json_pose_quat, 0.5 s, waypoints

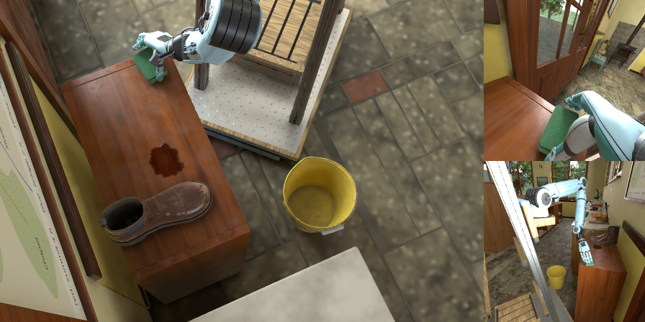R 498 -228 862, 27 -26 -92, -55 -84 8, 96, tips 15 -12 123, 21 106 124, 4 106 125, -13 107 122, -28 104 102. Camera 1162 286 2402, -30 -9 -95, -36 93 2
{"arm": {"position": [0.498, -0.228, 0.862], "rotation": [0.090, 0.942, -0.273, 0.172], "gripper": 0.096, "thumb": [0.015, -0.012, 0.123], "index": [0.021, 0.106, 0.124], "middle": [0.004, 0.106, 0.125], "ring": [-0.013, 0.107, 0.122], "little": [-0.028, 0.104, 0.102]}}

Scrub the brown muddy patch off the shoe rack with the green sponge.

{"arm": {"position": [0.499, -0.229, 0.846], "rotation": [0.089, 0.942, -0.275, 0.172], "thumb": [0.015, -0.009, 0.124], "index": [0.021, 0.103, 0.125], "middle": [0.004, 0.103, 0.125], "ring": [-0.013, 0.103, 0.122], "little": [-0.028, 0.102, 0.104]}}
